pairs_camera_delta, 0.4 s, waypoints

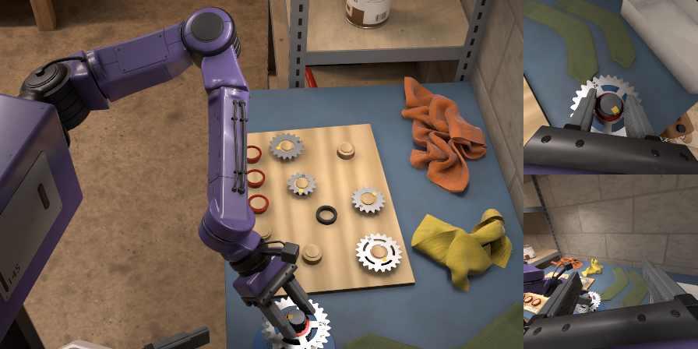R -57 246 912, 89 -30 34, 46 61 -64, 94. L 59 244 1214, 55 79 27, -61 61 -51, 44. Base. Camera 1210, 0 -65 -76

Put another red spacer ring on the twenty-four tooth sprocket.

R: position x=+0 y=+0 z=+0 | L: position x=+0 y=+2 z=+3 grip=-10 | base forward=+0 left=+0 turn_left=+0.0
